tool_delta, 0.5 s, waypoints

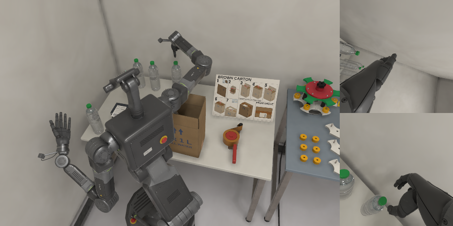R -46 1135 1663, 0 100 6, 4 -6 100, 56, tips 15 11 124, 23 82 126, 7 82 125, -10 40 66, -22 39 59. L -643 1009 948, 28 -87 41, 43 -27 -86, 29, tips 56 -104 74, 26 -141 100, 4 -154 102, -18 -145 97, -40 -123 85. Base. Camera 2228, -5 73 68, 100 7 0

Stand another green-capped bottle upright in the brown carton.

R501493599500500499501t500502500i500499500m500499500r500500500l500499500 L500500500500500500499t499500500i500498497m500500500r500500500l501500500 B500500500
